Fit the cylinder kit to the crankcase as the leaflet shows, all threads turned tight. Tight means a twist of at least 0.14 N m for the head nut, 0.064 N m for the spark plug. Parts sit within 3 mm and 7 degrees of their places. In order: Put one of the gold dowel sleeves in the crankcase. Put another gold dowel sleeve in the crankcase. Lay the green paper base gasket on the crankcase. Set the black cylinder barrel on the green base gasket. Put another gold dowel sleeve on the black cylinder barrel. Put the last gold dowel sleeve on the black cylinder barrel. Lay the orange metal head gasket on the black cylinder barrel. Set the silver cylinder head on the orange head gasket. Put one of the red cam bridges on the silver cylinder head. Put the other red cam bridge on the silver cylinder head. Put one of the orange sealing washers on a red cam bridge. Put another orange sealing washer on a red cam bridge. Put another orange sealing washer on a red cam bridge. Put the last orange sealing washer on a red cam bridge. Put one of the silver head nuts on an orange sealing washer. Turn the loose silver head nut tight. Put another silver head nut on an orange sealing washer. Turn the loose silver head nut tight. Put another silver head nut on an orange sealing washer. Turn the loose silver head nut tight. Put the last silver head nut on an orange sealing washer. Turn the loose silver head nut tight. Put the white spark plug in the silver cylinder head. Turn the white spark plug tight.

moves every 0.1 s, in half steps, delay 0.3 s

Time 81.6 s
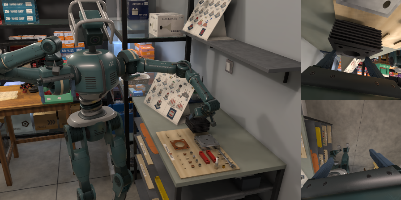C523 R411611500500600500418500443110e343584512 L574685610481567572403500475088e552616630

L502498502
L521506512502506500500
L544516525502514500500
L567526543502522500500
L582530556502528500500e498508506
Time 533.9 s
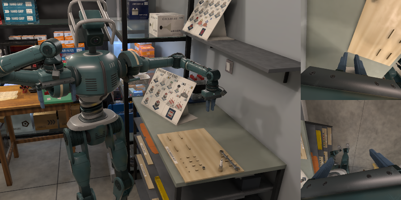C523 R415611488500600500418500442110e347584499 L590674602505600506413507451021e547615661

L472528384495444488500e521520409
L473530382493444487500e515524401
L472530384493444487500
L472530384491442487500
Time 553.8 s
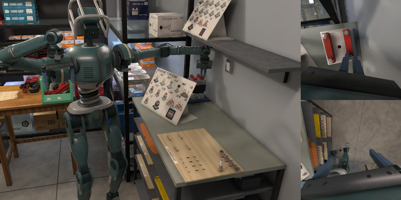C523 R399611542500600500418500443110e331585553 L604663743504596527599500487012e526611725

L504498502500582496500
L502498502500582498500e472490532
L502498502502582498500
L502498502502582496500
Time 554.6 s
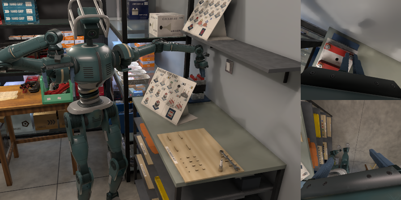C523 R399611541500600501418500443110e331585553 L604664742526596508533499406012e515606738

L502496502500580496500
L502496502500582496500
L502496502500568496500
L502496502500534496500
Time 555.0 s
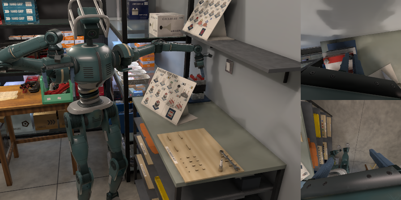C523 R399611541500600501418500443110e331585553 L604664742526596492475499403012e516608737

L502496502502510498500
hold
L502496504500500498500
hold
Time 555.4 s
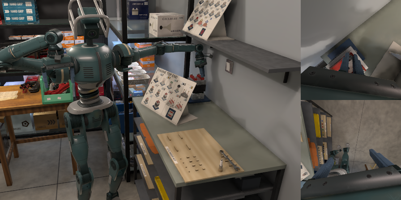C523 R400611542500600500418500443110e331585553 L604664741521596482441498420012e519610734

hold
L502496504500500498509
hold
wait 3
L500498500
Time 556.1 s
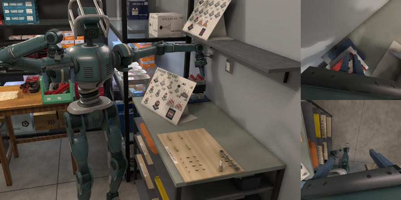C523 R400611542500600500418500443110e331585553 L604664741521596483440499420012e519610734

L500500500500480500500
L502500500500440500500
L500502502500410502500
L500502502500398502500
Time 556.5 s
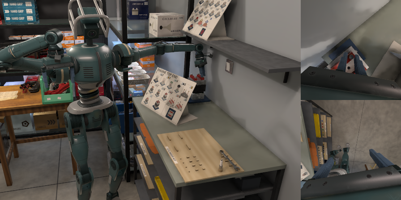C523 R400611542500600500418500443110e331585553 L604663742523596484445499417021e518609735

L500502502500394502500
L500500502500390502500e511494491
L500500502498386502500
L500500500498386502500
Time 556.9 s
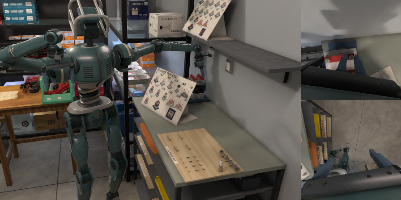C523 R399611542500600500418500443110e331585553 L604664742527596503513500401021e515606738

L498502502500386502500
L498502500500388502500
L498502500500398502488
L498502500500438502500
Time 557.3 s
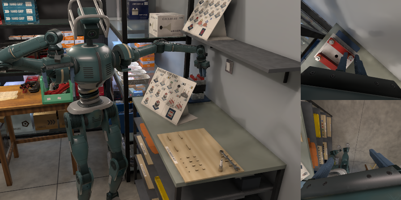C523 R399611542500600500418500443110e331585553 L604663743516596522582500443021e521607732

hold
L500498500500498498500
L502498500500508498500
L502498500500536498500
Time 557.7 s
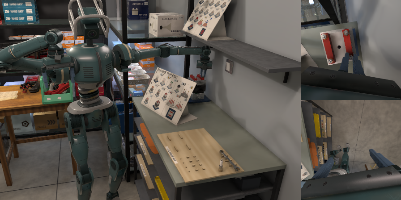C523 R400611541500600500418500443110e331585553 L604664743503596527599500489013e527612724

L504498500500566498500
L504498500500580498500
L502498500500582498500e467482540
L502498500500582496500
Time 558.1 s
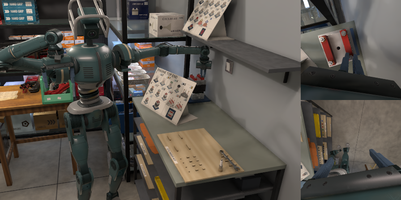C523 R399611542500600500418500443110e331585553 L604664743510596525593500464012e524609729

L502498500500580496500
L502498500500580498500
L502498500500580498500
L502498500500580498500
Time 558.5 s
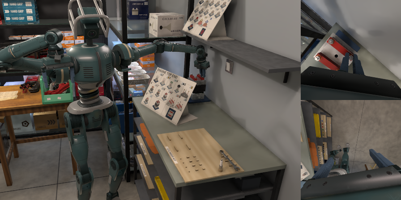C523 R399611542500600500418500443110e331585553 L604664742522596516563499422012e518606735

L502498502502580498500
L502496502502580498500
L500496502500580496500
L500496502500580496500
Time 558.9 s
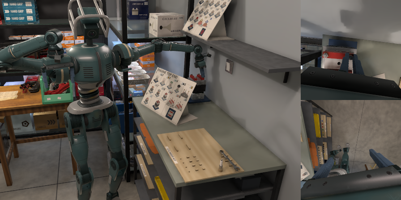C523 R399611542500600501418500443110e331585553 L604664742527596499500499400012e515606738

L500496502500572496500
L502496502502544498500
L502496504502514498510
L502496504500502498509
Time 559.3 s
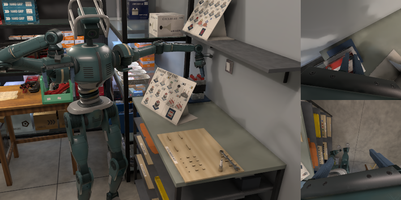C523 R400611542500600500418500443110e331585553 L604664741522596484446498416012e518609735

hold
hold
L500500498500488500500
L500500500500452502500
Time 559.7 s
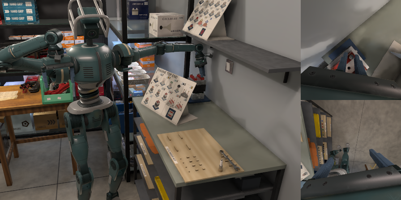C523 R399611542500600500418500443110e331585553 L604664742522596482440499420021e519610734

L500500504500416502500
L500500504500400502500
L500502502500394502500
L500502500500390502500
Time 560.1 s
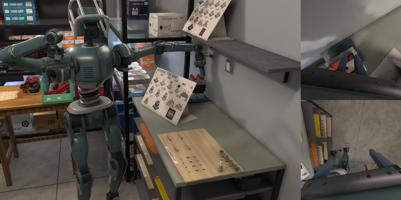C523 R399611542500600500418500443110e331585553 L604664742526596491469499405021e516608738

L500502502500388502500e519500483
L500500502500386502500
L498500500500386502500
L498502500500388502500
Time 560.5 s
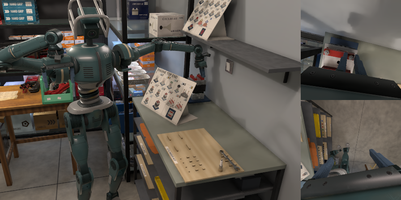C523 R399611542500600500418500443110e331585553 L604664743524596513547500411021e516605737

L498502500500390502488
L498502500500424502500
L498502500500470500500
hold
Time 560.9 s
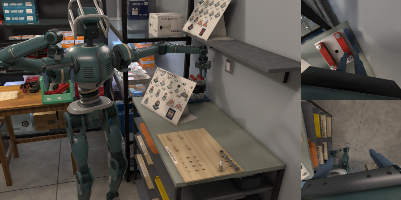C523 R399611542500600500418500443110e331585553 L604663743507596527597500475016e525610727

hold
L502500498500528500500
L502500498500560498500
L502500500500576498500
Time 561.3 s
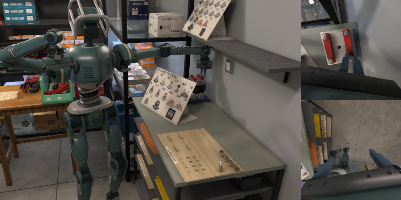C523 R399611542500600500418500443110e331585553 L604663743503596527599500488012e527611724

L502500500500580498500
L502500500500580498500e467488536
L502500500500580500500
L502500500500580500500
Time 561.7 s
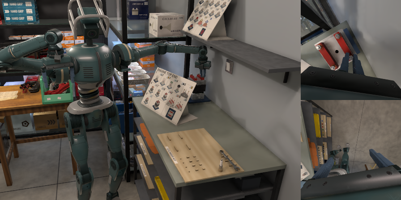C523 R399611542500600500418500443110e331585553 L604664743517596522581500441012e520606733

L500500500500580498500
L500498500500580498500
L500498500500580500500
L500498500500580498500
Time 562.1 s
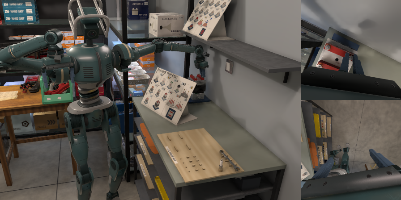C523 R399611541500600501418500443110e331585553 L604664742526596509534499406012e515605738

L500498502502580498500
L500496502502580498500
L500496502502578498500
L500496502502552498500
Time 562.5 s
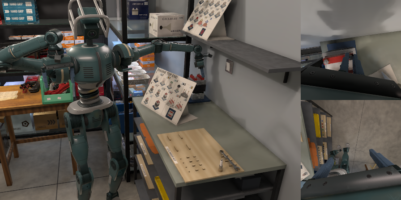C523 R400611542500600501418500443110e331585553 L604664742526596492475499403012e515608738

L500496504500520498500
L500496504500504498500
hold
hold
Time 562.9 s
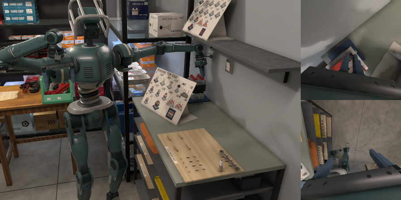C523 R400611542500600500418500443110e331585553 L604664741521596482440499420012e519610734

hold
L500496504502498500509
hold
L500498502
hold
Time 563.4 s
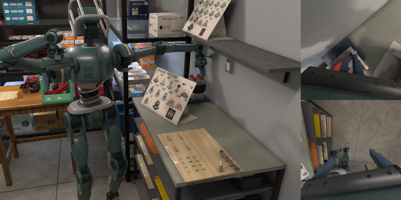C523 R400611542500600500418500443110e331585553 L604664741522596482440499420013e519610734

L502500500500496500500
L502500502500466500500
L500500502500426502500
L498502502500402502500
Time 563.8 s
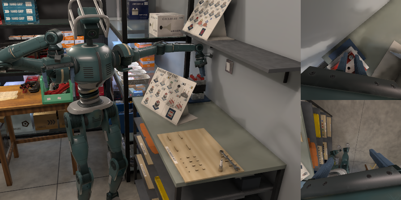C523 R400611542500600500418500443110e331585553 L604664742522596483441499419021e519610734

L500502502500394502500
L500502502500392502500
L500502502500388502500
L500500502498386502500
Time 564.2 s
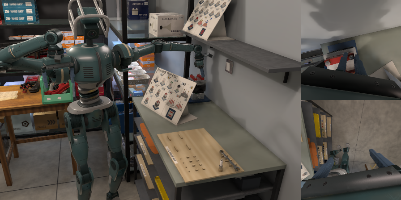C523 R399611542500600500418500443110e331585553 L604664742527596500501500400021e515606738

L498500500498386502500
L498502500500388502500
L498502500502388502500
L498502500502412502488
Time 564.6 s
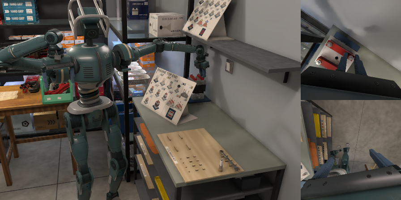C523 R399611542500600500418500443110e331585553 L604663743518596520575500434021e520606733

L498502500500456500500
hold
hold
L502500500500518500500
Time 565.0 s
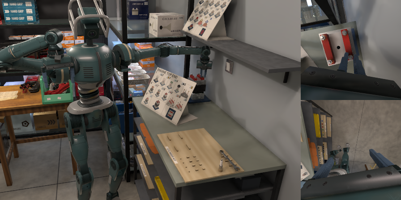C523 R400611541500600500418500443110e331585553 L604664743503596527599500488013e527611724

L504500500500550498500
L504500500500574498500
L504500502500582498500e463478543
L504498500500582498500
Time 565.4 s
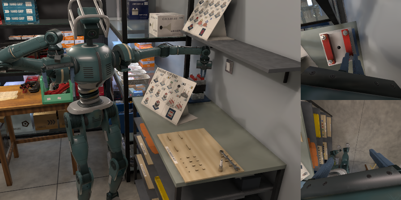C523 R399611541500600501418500443110e331585553 L604664743507596527596500473012e525609727

L504498500500582498500
L502498500500582498500
L502498500500582496500
L502498500500582496500
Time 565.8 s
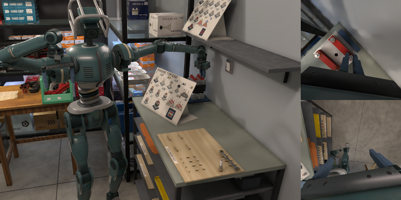C523 R399611542500600500418500443110e331585553 L604664742521596517564500423012e518605735

L502498502500580498500
L502496502500580498500
L502496502500580498500
L502496502500582496500
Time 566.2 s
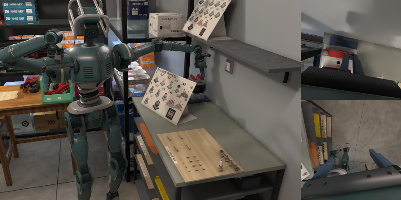C523 R399611542500600501418500443110e331585553 L604664742527596502510499400012e515605738

L502496502500582496500
L502494502500562496500
L502494502500530496500
L502494504500508496510
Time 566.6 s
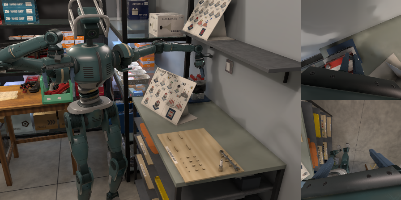C523 R399611542500600500418500443110e331585553 L604664741523596485451498413012e518609735

L502494504500500498509
hold
hold
L502502500500478500500
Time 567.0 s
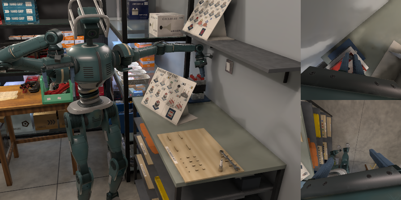C523 R400611542500600500418500443110e331585553 L604664742521596483440499420022e519609734

L502502502500438500500
L500500502500408502500
L498500502500396502500
L500502502500392502500
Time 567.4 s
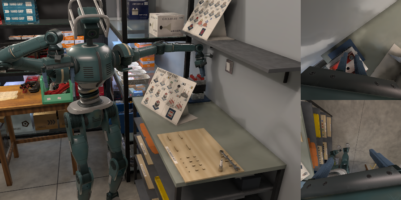C523 R400611542500600500418500443110e331585553 L604664742525596488458499409021e517608736

L500502502500388502500
L500502502500388502500
L498502500500388502500
L498502500500386502500
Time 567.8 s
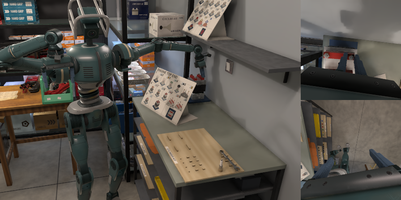C523 R399611542500600500418500443110e331585553 L604664742526596510535500406021e516604737

L498500500500386502500
L498502500500400502488
L498502500500442500500
hold
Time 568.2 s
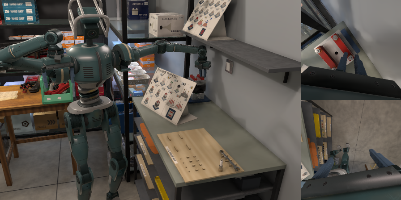C523 R399611542500600500418500443110e331585553 L604663743510596526593500464021e524608729

hold
L502500500500512500500
L502500500500540498500
L504500500500568498500e467478544
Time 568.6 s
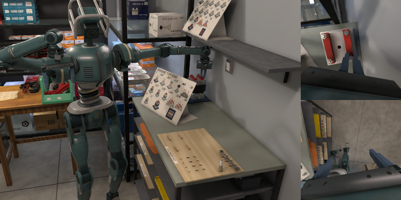C523 R399611542500600500418500443110e331585553 L604664743503596528599500489013e527611724

L504500500500580498500
L504500500500580498500
L502500500500580498500
L502498500500580498500
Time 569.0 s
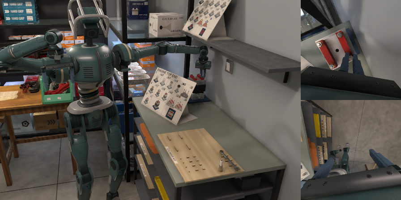C523 R399611542500600501418500443110e331585553 L604664743514596524586500449012e522607731

L502498500500580500500
L502498500500580498500
L502498500500580498500
L502498500500580498500
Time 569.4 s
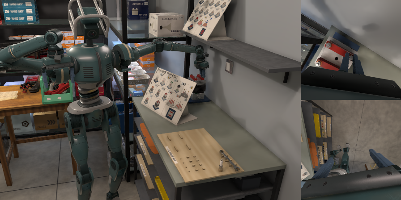C523 R399611542500600500418500443110e331585553 L604664742524596513549499413012e517605736

L500496502500580498500
L500496502500580498500
L500496502502580498500
L500496502502570496500
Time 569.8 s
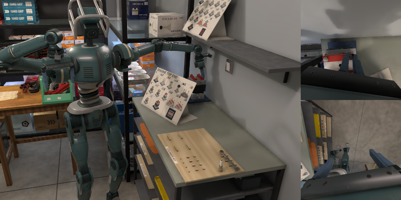C523 R400611542500600500418500443110e331585553 L604664742527596494484499401012e515606738

L500496502500540496500
L502496504500514498500
hold
hold
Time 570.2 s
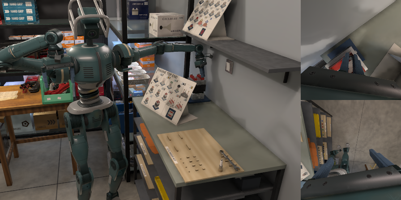C523 R400611542500600500418500443110e331585553 L604664741522596483441499420012e519609734

hold
L502496504500498498509
hold
hold
hold
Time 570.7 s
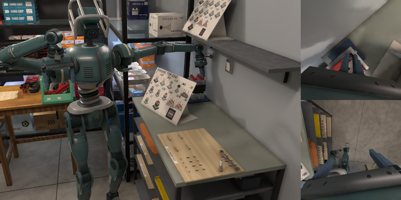C523 R399611542500600500418500443110e331585553 L604664741521596482439499421012e519609734

L500500500500492502500
L500500502500456502500
L500500502500418502500
L500500502500400502500
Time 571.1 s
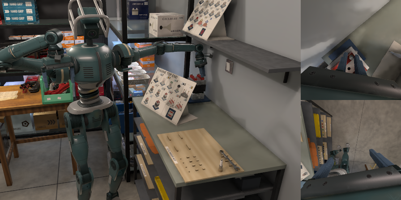C523 R400611542500600500418500443110e331585553 L604664742522596483440499420021e519609734

L500502502500394502500
L500502502500392502500
L500502502500388502500
L498502502500386502500
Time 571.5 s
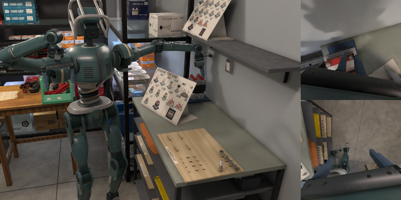C523 R399611542500600500418500443110e331585553 L604664742527596498495499400021e515605738

L498502500500386502500
L498500500500388502500
L498502500500388502488
L498502500500420502500
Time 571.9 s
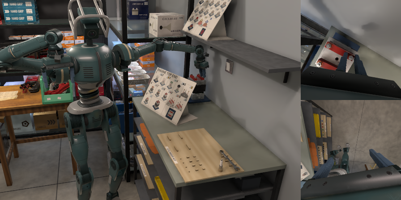C523 R399611542500600500418500443110e331585553 L604664743520596519570500429021e520605733

L498504500500466500500
hold
L502500500
L502500500500524500500
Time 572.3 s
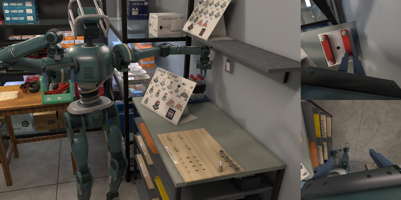C523 R400611542500600500418500443110e331585553 L604664743503596527599500488013e527611724

L504500500500556498500
L504500500500576498500e465472544
L504500500500582498500
L504500500500582498500
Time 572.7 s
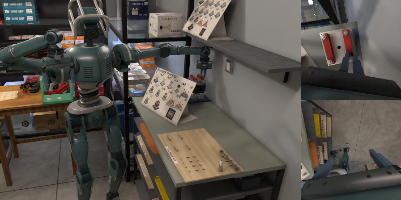C523 R399611541500600500418500443110e331585553 L604664743506596527597500477012e525609728

L502498500500582498500
L502498500500580498500
L502498500500580498500
L502498500500580498500
